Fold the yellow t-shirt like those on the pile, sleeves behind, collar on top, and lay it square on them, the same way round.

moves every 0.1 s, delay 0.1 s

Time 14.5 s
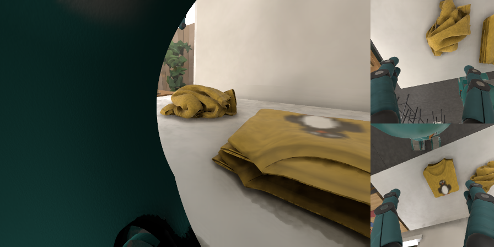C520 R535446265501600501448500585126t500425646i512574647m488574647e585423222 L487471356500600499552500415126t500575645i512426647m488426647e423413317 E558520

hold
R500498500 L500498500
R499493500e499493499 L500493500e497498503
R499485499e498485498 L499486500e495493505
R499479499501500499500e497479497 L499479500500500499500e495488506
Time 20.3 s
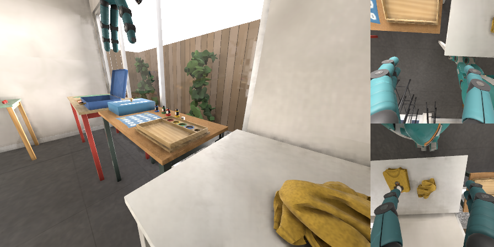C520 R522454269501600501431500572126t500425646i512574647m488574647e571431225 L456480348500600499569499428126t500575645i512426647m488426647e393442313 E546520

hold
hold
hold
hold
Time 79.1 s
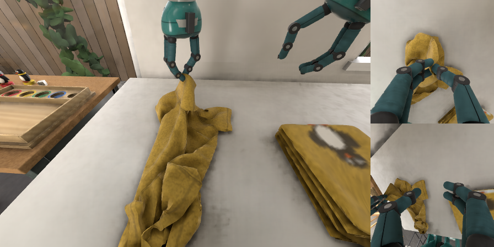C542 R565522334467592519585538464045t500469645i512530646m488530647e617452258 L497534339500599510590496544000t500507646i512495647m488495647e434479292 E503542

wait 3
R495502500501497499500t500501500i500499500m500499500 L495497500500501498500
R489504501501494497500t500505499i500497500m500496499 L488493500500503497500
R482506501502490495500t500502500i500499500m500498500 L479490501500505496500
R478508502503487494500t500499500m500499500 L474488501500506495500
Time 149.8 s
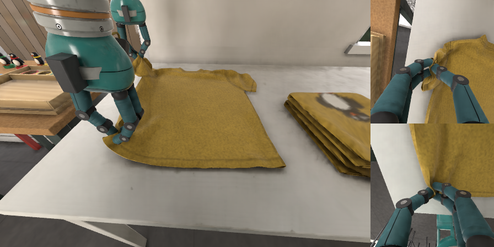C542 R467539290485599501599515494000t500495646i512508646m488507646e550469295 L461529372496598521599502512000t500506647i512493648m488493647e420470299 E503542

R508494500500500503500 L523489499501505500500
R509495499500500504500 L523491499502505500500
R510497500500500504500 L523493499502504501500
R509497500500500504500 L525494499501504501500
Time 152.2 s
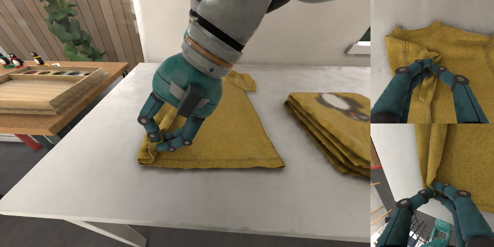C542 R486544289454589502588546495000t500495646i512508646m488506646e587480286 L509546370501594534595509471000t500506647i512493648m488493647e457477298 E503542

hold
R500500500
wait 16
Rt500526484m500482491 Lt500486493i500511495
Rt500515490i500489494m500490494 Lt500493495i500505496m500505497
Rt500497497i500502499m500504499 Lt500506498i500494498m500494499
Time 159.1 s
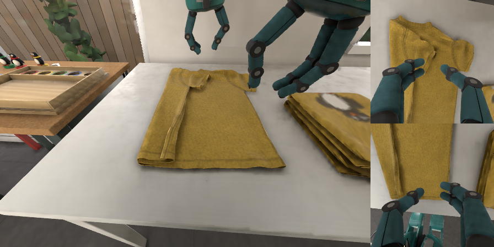C542 R535521303484598510598517494038t500472645i512527646m488527646e613451271 L513522357516595528599485493038t500528645i512473646m488473646e440471301 E503542

R530496525500502499500 L491499473496501499500
R529497526501503499500 L491499472496500500500
R528498528501503499500 L491499470496500500500
R526499530500503499500e501497498 L491500470495501499500
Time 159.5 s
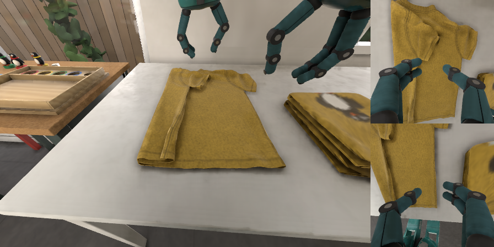C542 R546520312485598511598516490042t500470645i512529646m488529646e617450267 L510521346517596524599484493042t500530646i512471646m488471646e433472301 E503542

R523500532500503499500 L491501469495501499500
R520500534501503499500 L492501468495501500500
R515501535501503498500 L496501466495501501500
R512502536501503497500 L502502465495500502500
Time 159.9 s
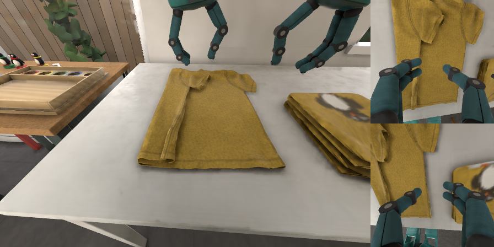C542 R556520327487598511598515486042t500470645i512529646m488529646e616450267 L506521332518597517598483493042t500530646i512471646m488471646e426474300 E503542

R507505535501503497500 L509504465495500502500
R504507533501503497500 L515506466495500502500
R503507530501503497500 L519506467496500502500
R502508528501502498500 L522506468496500502500
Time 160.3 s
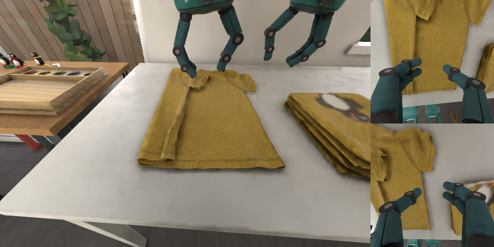C542 R559523343492599512598510481042t500470645i512529646m488529646e608454276 L512523315515598510599486494042t500530646i512471646m488471646e429476300 E503542

R500508527502502498500 L524507468496501502500e526509500
R499509525502503498500 L524508469496501502500
R499509525501503497500 L524509471496500502500
R500510524501503497500 L525509472497500503500
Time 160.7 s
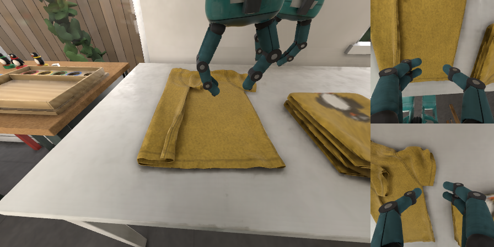C542 R559526354495599514597508478042t500470645i512529646m488529646e599458283 L522527301512599504599488494042t500530646i512471646m488471646e441479299 E503542

R499511523501503497500 L526512472498500504500
R499512521501503496500 L527513474498500505500
R498512519501504496500 L528514475498500505500
R497511517501504496500 L527514477499500505500
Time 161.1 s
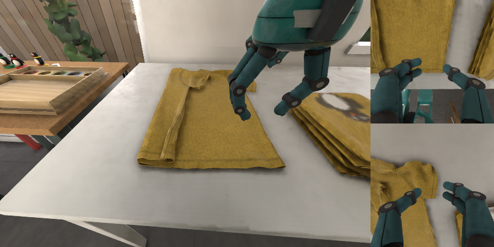C542 R558531364501599515596503473042t500470645i512529646m488529646e589462288 L533532290505600501600495494042t500530646i512471646m488471646e456481297 E503542

R497510513501503497500 L522513482499500504500
R498507509501502497500 L516509488
R499504504 L509505494
L503502498500500500500
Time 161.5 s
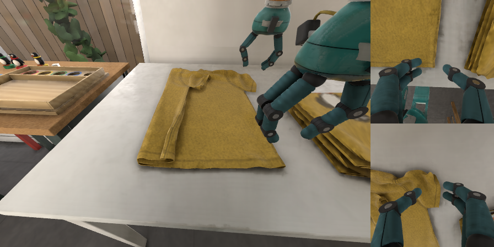C542 R558535368505599515595500470042t500470645i512529646m488529646e582464291 L540536284501600500600499494042t500530646i512471646m488471646e466482294 E503542

R500500500 L500500500
hold
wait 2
R501503501 L500503500
R502506502 L501506499
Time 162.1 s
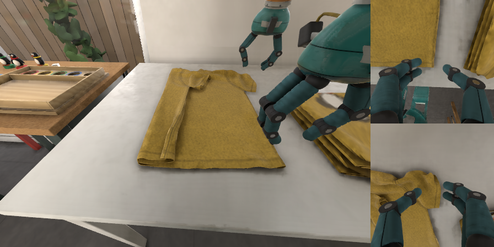C542 R558535368505599516595500470042t500470645i512529646m488529646e582464291 L541537284501600500600499494042t500530646i512471646m488471646e466482293 E503542

R502510503 L501510498
R502512504 L501513498
R502514503499499501500 L501514499
R502514502 L501514499
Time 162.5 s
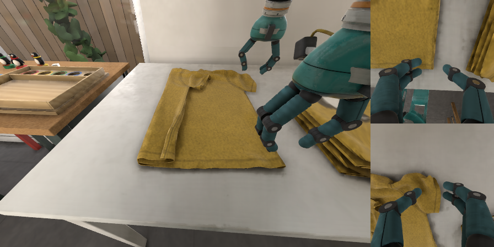C542 R559540370505599515596500471042t500470645i512529646m488529646e579467291 L541542283501600500600499494042t500530646i512471646m488471646e466485292 E503542

R501514501 L500514499500500501500
R500513500 L500514500
R500511500 L500511500
R501508500 L500508500
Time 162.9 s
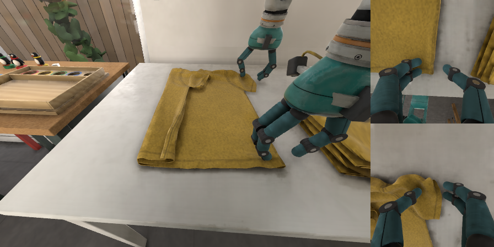C542 R559545370504599515596500471042t500470645i512529646m488529646e578470291 L541547283500600500600500494042t500530646i512471646m488471646e467487292 E503542

R501505500 L500504500
R500502500
L500500500
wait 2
L500501500
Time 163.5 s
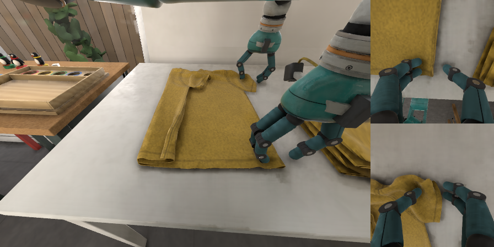C542 R559547370504599515596500471042t500470645i512529646m488529646e577472291 L541548283500600500600500494042t500530646i512471646m488471646e467488291 E503542

R500501501 L500502500
R500503501 L500502500
R500503500 L500502500
R500502500
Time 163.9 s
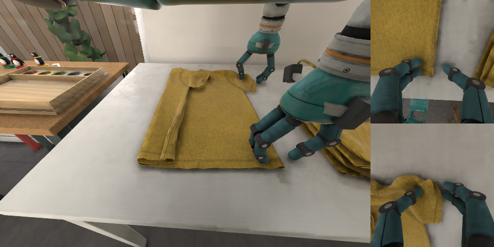C542 R559547370504599515596500471042t500470645i512529646m488529646e576472291 L541549283500600500600500494042t500530646i512471646m488471646e467488291 E503542

R500502500
R500503500
L500502500
Li500499501m500499501
hold
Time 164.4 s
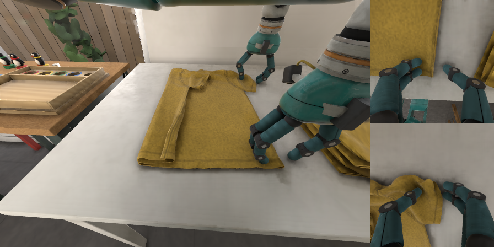C542 R559548370504599515596500471042t500470645i512529646m488529646e576472292 L541549283499600500600501494042t500530646i512471647m488471646e467488291 E503542

Rm500501501
Rt500504500i500497500m500497501 Lt500496500i500503500m500503500
Ri500496500m500496500 Lt500495500i500505500m500505500
Rt500505500m500496500 L500501500t500495500i500505500
R500502500t500504500i500496500m500495500 Lt500495500i500505500m500505500
Rt500504500i500496500 Lt500495500i500505500m500504500
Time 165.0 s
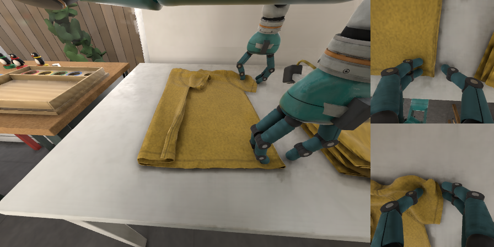C542 R559548370505599514596500471036t500474645i512526646m488528646e576472292 L541549283499600500600501494033t500525645i512475647m488475646e467488291 E503542

Rt500504500i500496500 Lt500495500i500505500m500504500
Rt500504500i500496500m500496500 Lt500495500i500505500m500504500
Rt500504500i500496500m500496500 Lt500495500i500505500m500504500
Rt500504500i500496500m500496500 Lt500495500i500505500m500504500
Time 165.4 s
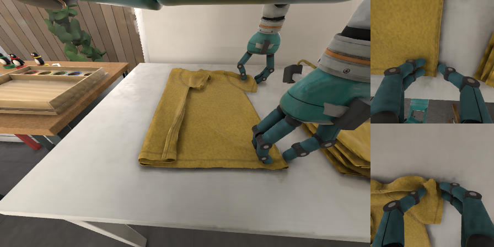C542 R559548370505599514596500471028t500478645i512521646m488525646e576472292 L541549283499600500600501494023t500519645i512480647m488479646e467488291 E503542

Rt500504500i500496500m500496500 Lt500495500i500505500m500504501
R500503501t500504500i500496500m500496500 Lt500495500i500505500m500504501
Rt500504500i500496500m500496500 Lt500495500i500505500m500504500
R500502500t500504500i500496500m500501500 Lt500495500i500505500m500505500
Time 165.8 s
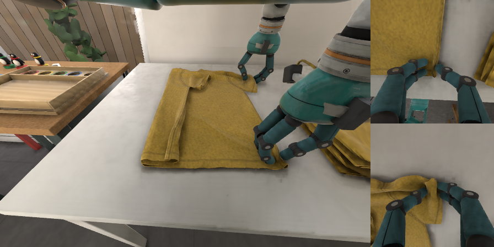C542 R559548370504599515596500471020t500483645i512517646m488522646e576472292 L541549283499600500600501494013t500514645i512484647m488483647e467488291 E503542

Rt500504500i500496500 Lt500495500i500505500m500505500
Rt500504500i500496500 Lt500495500i500505500m500505500
R500503500t500504500i500496500 Lt500495500i500505500m500505500
Rt500504500i500496500 Lt500495500i500506500m500505500
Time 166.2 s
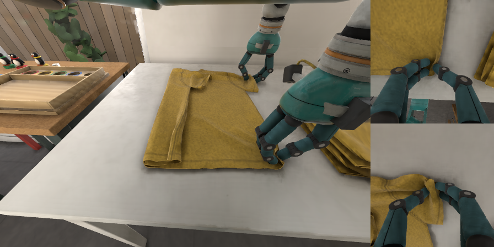C542 R559548370504599515596500471014t500487645i512513646m488523646e576472292 L541549283500600500600500494003t500508646i512489647m488488647e467488291 E503542

Rt500504500i500496500m500501501 Lt500495500i500506500m500505500
Rt500504500i500496500m500501501 Lt500494500i500506500m500505500
Rt500504500i500496500 Lt500497499i500507499m500506500
Rt500504500i500495500 Lt500496498i500503498m500502499
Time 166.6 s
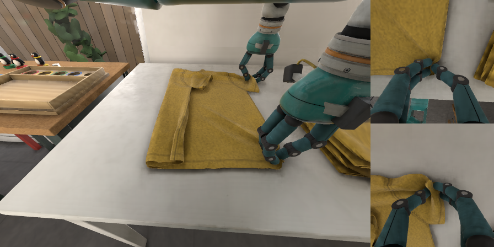C542 R559548370504599515596500471008t500491645i512509647m488523646e576472292 L541549283500600500600500494000t500506647i512492648m488490648e467488291 E503542

Rt500505500i500495500 Lt500486493i500511495m500510496
Rt500505500i500494500 Lt500477487i500517491m500516492
R502503500t500500499i500493499 Lt500471482i500523488m500522489
R502503499t500506497i500493497m500497499 L500501501
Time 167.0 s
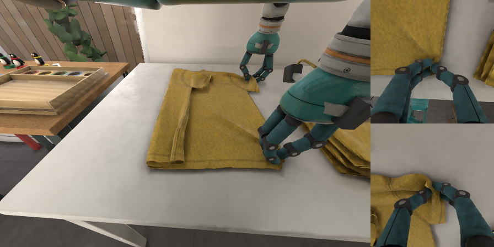C542 R559547370504599515596501471006t500493646i512508648m488524647e576472292 L541549283500600500600500494000t500505646i512493647m488492647e467488291 E503542

Rt500516492i500486493m500489497
R501502500t500525486i500480489m500482494 Lt500473483m500519490
R501502500t500526485i500478488m500482494 L500502500
Ri500477488
